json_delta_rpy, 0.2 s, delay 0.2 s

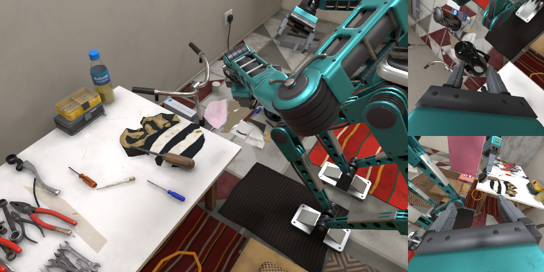R 352 -86 208, -12 93 -35, 89 26 37, 94. L 356 212 168, 10 -48 -87, -38 79 -48, 50. Camera 15 894 771, 41 -56 -72, -81 -58 -1

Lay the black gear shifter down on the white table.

{"left": {"position": {"x": 1.4, "y": 25.9, "z": -1.8}, "rotation": {"roll": 5.6, "pitch": -4.6, "yaw": -7.9}, "grip": 0.44}}
